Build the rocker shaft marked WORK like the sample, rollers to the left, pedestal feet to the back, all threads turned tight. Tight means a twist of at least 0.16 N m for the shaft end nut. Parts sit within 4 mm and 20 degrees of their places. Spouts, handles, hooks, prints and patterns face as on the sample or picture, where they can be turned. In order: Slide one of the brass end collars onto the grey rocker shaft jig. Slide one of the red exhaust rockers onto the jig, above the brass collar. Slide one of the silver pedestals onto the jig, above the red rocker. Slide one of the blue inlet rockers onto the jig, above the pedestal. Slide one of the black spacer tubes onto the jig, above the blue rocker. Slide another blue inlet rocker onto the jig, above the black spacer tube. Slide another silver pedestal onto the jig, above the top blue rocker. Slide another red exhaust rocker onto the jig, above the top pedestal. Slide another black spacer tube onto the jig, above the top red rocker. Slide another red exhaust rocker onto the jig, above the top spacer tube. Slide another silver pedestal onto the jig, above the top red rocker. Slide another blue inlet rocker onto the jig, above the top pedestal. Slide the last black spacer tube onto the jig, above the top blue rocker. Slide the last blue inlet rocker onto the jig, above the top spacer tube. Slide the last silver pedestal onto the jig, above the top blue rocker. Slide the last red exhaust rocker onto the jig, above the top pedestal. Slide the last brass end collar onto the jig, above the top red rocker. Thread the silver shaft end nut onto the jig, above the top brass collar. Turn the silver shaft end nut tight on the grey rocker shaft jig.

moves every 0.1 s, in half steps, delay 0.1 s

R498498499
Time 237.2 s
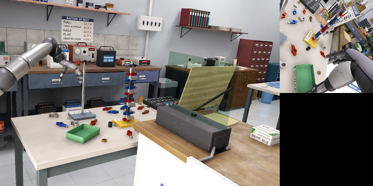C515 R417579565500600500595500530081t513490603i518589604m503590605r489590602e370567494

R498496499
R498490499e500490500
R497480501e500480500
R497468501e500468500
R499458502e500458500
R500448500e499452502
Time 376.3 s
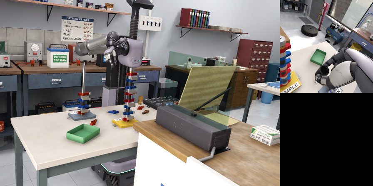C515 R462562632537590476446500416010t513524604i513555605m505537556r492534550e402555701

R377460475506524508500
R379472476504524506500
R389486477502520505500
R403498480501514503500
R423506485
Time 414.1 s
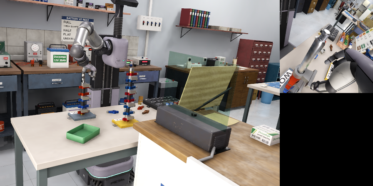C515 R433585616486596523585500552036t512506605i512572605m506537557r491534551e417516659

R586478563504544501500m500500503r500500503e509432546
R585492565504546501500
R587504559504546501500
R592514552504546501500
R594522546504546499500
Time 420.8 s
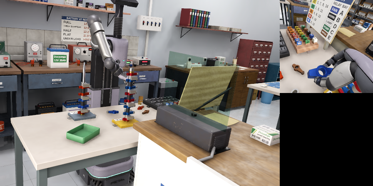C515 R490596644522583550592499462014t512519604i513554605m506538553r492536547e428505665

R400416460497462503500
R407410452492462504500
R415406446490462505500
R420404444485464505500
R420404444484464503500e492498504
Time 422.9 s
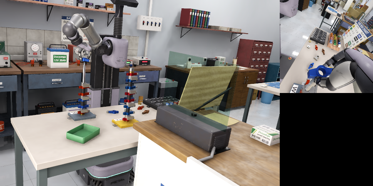C515 R423558622488593535595500531014t512519604i513554605m506538553r492536547e408505669

R503524503e506502494
R503528503500496500500
R501530503500490500500
R503532503500476500500
R503532503500466500500
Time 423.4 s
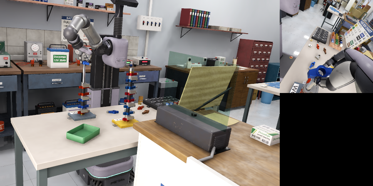C515 R424563622487593535594500534014t512519604i513554605m506538553r492536547e410506668

R503532503500458500500
R502532505500454500500
R504532506500452500500
R504530506500452500500
R502530505500454500500
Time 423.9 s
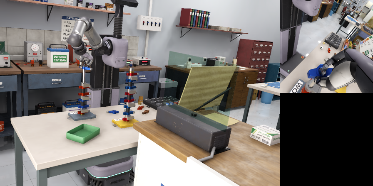C515 R424571623477593530580500561014t512519604i513554605m506538553r492536547e413510664

R502530505500454500500
R502532505500454500500
R502532505500454500500
R502532505500454500500
R502532505500452500500
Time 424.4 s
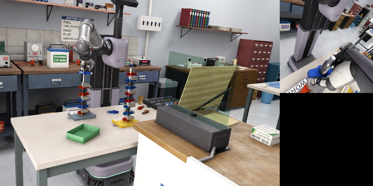C515 R424578623468593520554500584014t512519604i513554605m506538553r492536547e418513661

R502532505500452500500
R502532505500454500500
R501532504499456502500
R501532504498460499500
R501530504498472499500
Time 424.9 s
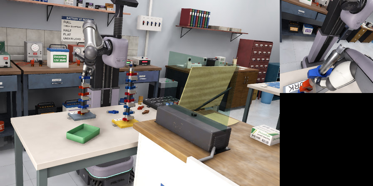C515 R424585623463593509522500598014t512519604i513554605m506538553r492536547e423513660

R501526504500484500500t502515497
R501516504
hold
R501500503
hold
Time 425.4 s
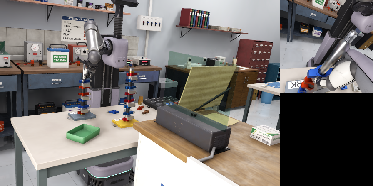C515 R423590623462593504509500600015t513519604i513554605m506538553r492536547e424514659

hold
Rt500508499i501493498
R501498503t500499500i500499500
R501494503t500498500i500502500
R501490503t500497500i500503500
R502478501t500497500i500504500
R506466502t500493500i500510500m500499502r500499502
R523460506499506497500t500494500i500510500m500499506r500499504
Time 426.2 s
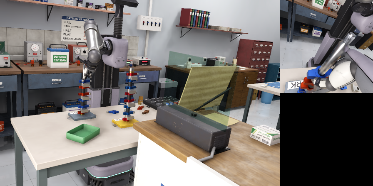C515 R424589623462593504509500600019t513515605i512557605m506538553r492536547e424513660

R547456512498514493500t500497500m499499507r500498505
R567452522498524489500m499499506r500498505
R578444530497532484500m500500504r500499505
R576430536495538483500m500500503e493458531
R571416534494542481500m500501502e486452540
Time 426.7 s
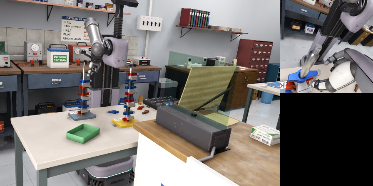C515 R434580626468595506520500598028t513511605i512567605m505536560r492533553e424508663

R566404528494542481500
R564400517493542483500
R563406503493538485500
R558416493492536487500
R552432487494530487500
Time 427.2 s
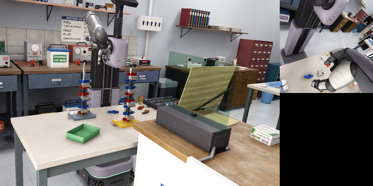C515 R449560631483598509549501587029t513511605i512567605m505537562r492533555e422499671

R544446484495524490500
R529466489496514492500
R515484495
R504496499498502499500
hold
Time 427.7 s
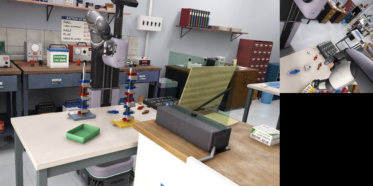C515 R457550628491599507562500578029t513511605i512567605m505537562r492533555e423498672

hold
R501498503
B502500504
B508499515
B517498530
B525497545
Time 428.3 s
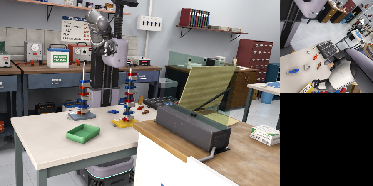C515 R459550627491599506561500579029t513511605i512567605m505537562r492533555e425498671

B532496557
B536496565
B538496570
B538496570
B536496566
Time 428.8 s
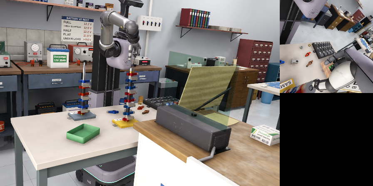C515 R497550617490599505543500590029t513511605i512567605m505537562r492533555e453498653

B532497558
B526498547
B518498533
B509499517
hold
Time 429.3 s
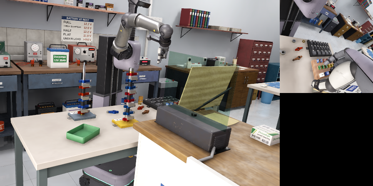C515 R533550615489599503524500597029t513511605i512567605m505537562r492533555e482497642

hold
hold
hold
R507502498
R518514492498506493500
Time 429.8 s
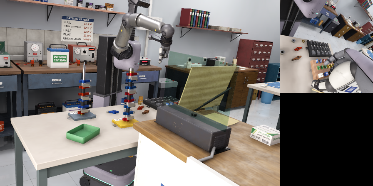C515 R533550616489599502523500597029t513511605i512567605m505537562r492533555e483498641

R534530482495512485500
R546554472494522481500
R553576464496530482500
R552590461498538482500
R549598464502542484500
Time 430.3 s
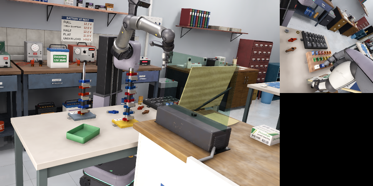C515 R541558611498600501534500594029t513511605i512567605m505537562r492533555e485501638

R545604469504544484500
R544608473503542486500
R544614478504542489500
R547616483506542489500e520554473
R548616490505538491500
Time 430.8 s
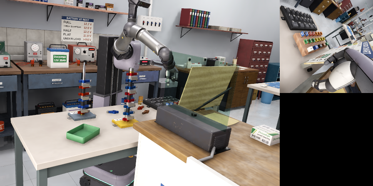C515 R551581603509600502561493579029t513511605i512567605m505537562r492533555e487512630

R553614496505534491500
R557612506506530494500
R560608511506526496500
R561596520507518498500
R558580523504510499500
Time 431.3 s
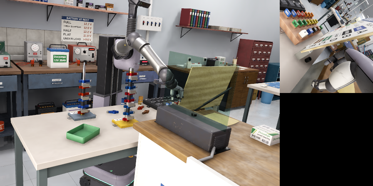C515 R563606602515599504578486561029t513511605i512567605m505537562r492533555e494526626

R553562525504504499500
R546548525
R538536524502500501500
R529528519502500501500
R519516513
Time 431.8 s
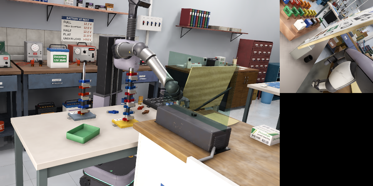C515 R574620607514599507581484557029t513511605i512567605m505537562r492533555e504538627

hold
R502500505
hold
hold
R505508510500496500500t500503500i500497500
R508518518499494502500t500508499i501492499m500500499r500500499
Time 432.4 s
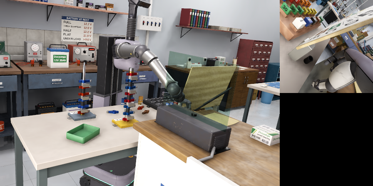C515 R577623608514599507581484557029t513511605i512567605m505537562r492533555e506541628

R515528524499492502500t500503500i500497500m500499500r500500501
R516532527497490501500i500501500m500500501
R517532529498490499500t500498500m500500501r500500501
R517532529498490499500i500502500
R519530530497492501500t500499500
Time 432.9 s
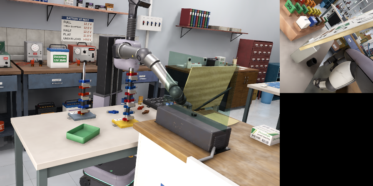C515 R580628613513599507577485562023t513515605i513565605m505537563r492533556e510546630

R521530531497492501500
R525526530497494501500
R527524531496496501500
R529518532496498501500
R530514530496500501500
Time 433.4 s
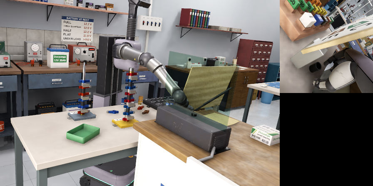C515 R585635619512599506574487566025t513514605i513565605m505537563r492533556e515553634

R525516526496500501500
R519520518496500501500
R510524512
R504526506
R501522504
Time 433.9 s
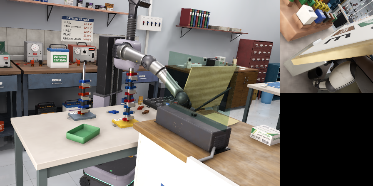C515 R590640623511599504574489567025t513514605i513565605m505537563r492533556e518557638

R499520502
R499512502
hold
hold
hold
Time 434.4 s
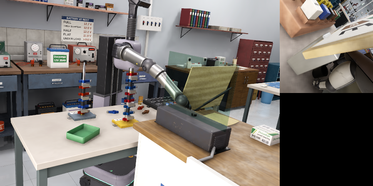C515 R590644623511599503574489567025t513514605i513565605m505537563r492533556e519562639

Rt500505500i500496500
Ri500495500
Rt500505500
Rt500505500i500495500
Rt500504500i500495500
Rt500504500
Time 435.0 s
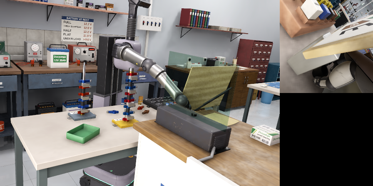C515 R590644623511599503574489567017t513519605i513560605m505537563r492533556e519562639

Rt500505500i500495500
Rt500505500i500495500
Rt499500500i500495500
Rt500503499i500496499m500500499r500500499
Rt501506498i501495498m500500497r500500498
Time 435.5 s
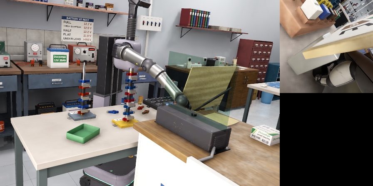C515 R590644623511599503574489567011t513523605i513556606m505537563r492533556e519562639

Rr500500497
Rt501509498i501494498m500500497
R499494504m500500497r500500498
R499492502r500500498
R496486499500502500500
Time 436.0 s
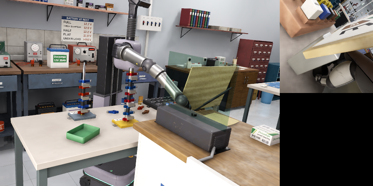C515 R590644623511599503574489567010t513524604i513555605m505537559r492533553e519562639

R491484497500504500500t500507499m500500498r500501498
R483480494501508503500
R479478493501510503500
R474476489501514503500
R470476483501516503500
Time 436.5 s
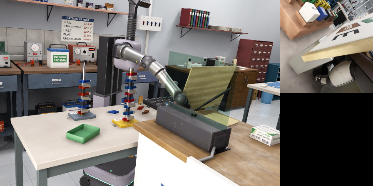C515 R588641622510599504576490564010t513523605i513555605m505537556r492534550e517556636

R466474477501518503500
R464470476502518501500
R465466475502520501500e471450479
R466464475500520500500
R467464473497518501500
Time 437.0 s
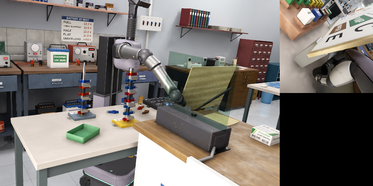C515 R581635617510599504584490553010t513524605i513555605m505537556r492534550e511546631

R471464475498518499500
R473464475496516499500
R478468479496514499500
R485478488498510499500
R493488495
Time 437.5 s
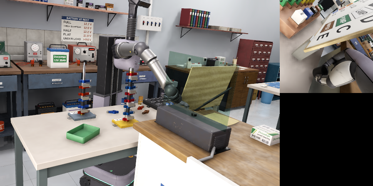C515 R574628611511599500590490542010t513524605i513555605m505537556r492534550e504536627

hold
hold
hold
R490484492496506499500
R481468482492514497500
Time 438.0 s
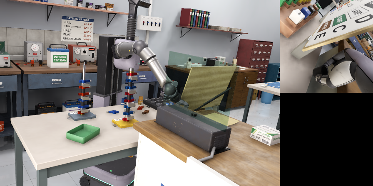C515 R574627610511599500591490539010t513524605i513555605m505537556r492534550e503535627

R468446470489524494500
R460430462487530493500
R455420458484536492500
R455414460481538493500t502508498r500501499
R455412460479540493500
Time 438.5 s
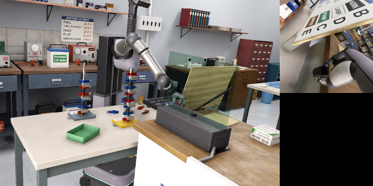C515 R567614602514598489597489521010t513524605i513555605m505537556r492535550e492525625

R456412463477540494500
R456412463476542496500
R455410465477542498500
R453406464478542501500
R453404464481540506500
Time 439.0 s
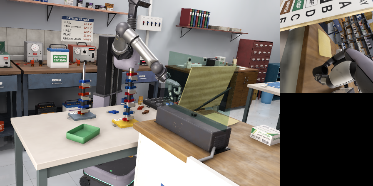C515 R557595593511594468599486493010t514524605i513555605m505537556r492535549e476512628

R449404465487538512500
R444404465493536519500
R438404465508528518500e630418657
R436402464522518516500e632456637
R436400466532506505500t499507498e580486578
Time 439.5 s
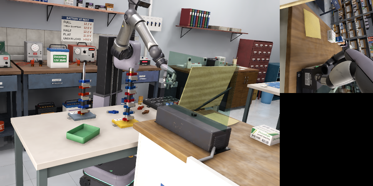C515 R543576584492593464595496468010t514524605i513555605m505537556r492535549e485492650

R429406466537500496500e517498517
R426420465534496489500e469500478
R430434469529494485500e450500463
R445444476521492482500e448502462
R460454481516494485500
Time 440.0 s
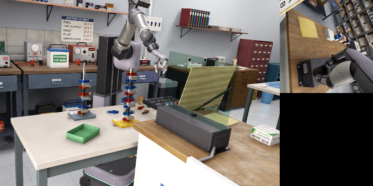C515 R529558577498599487595498469010t512524605i513555605m505537556r492535549e491490656

R474470489508496488500
hold
hold
hold
R501498503
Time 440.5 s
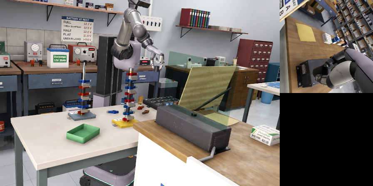C515 R525553575505600493595493471010t512524605i513555605m505537556r492535549e484490652

Rt502507498
B497501498
B490504489
B478508476
B466513464
B456517453
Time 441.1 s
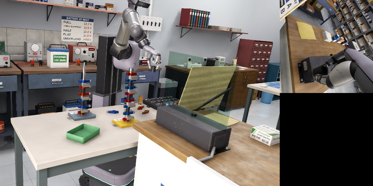C515 R518554576504600493594494468010t514524604i513555605m505537556r492535549e479490655

B448521445
B443523439
B442524436
B443524436
B445523440
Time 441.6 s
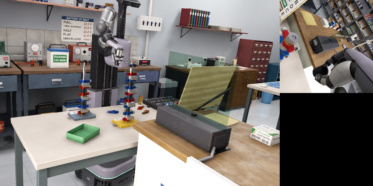C515 R466553596503600492586493449010t514524604i513555605m505537556r492535549e446490680

B450520447
B458516455
B469512465
B480508478
B492503491
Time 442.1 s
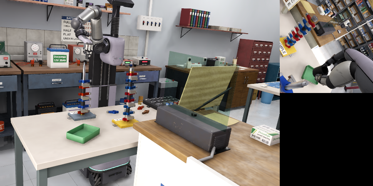C515 R425552622502600491575493434010t514524604i513555605m505537556r492535549e421490708

hold
hold
hold
R500494506500500500500t499507499
hold
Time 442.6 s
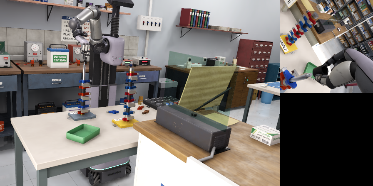C515 R423553622501600491574493433010t514524604i513555605m505537556r492535549e419490710

hold
R502500501
hold
hold
hold
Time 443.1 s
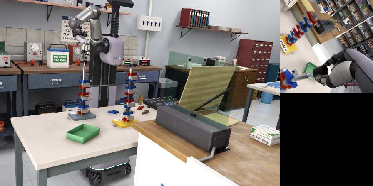C515 R423553623501600492574493433010t512524605i513555605m505537556r492535549e419490710

R501506503t502508498
R503516503
R503520503
R502520501
R502522501
R501526503
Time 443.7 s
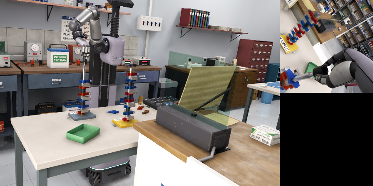C515 R423557623501600492574493433010t513524605i513555605m505537556r492535549e418491709

R501530503
R501532503
R501532503
R501530503501500498500
R499526502509500493500
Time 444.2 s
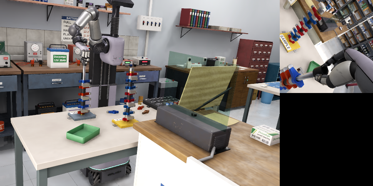C515 R423564623501600492574493433010t513524605i513555605m505537556r492535549e417492707

R498524499520498486500
R499522497526498480500
R497522497530498477500
R499520497530498477500
R498518499530498477500e485550454
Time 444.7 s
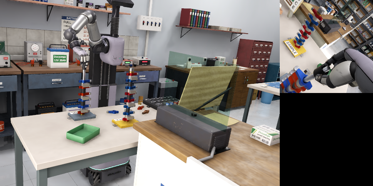C515 R423569623514599507574495432009t513524605i513556605m505537556r492535549e413498701

R498520499529498479500e486552457
R498524499526500482500
R500530500517500487500
R499536502
R501540504
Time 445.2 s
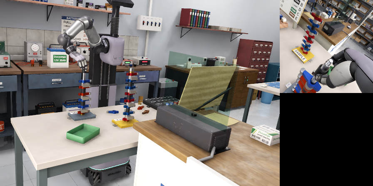C515 R422575622527593525574497432009t513524605i513556605m505537556r492535549e410508693

R501542503
R501538503
R501532503
R501524503
R501518503
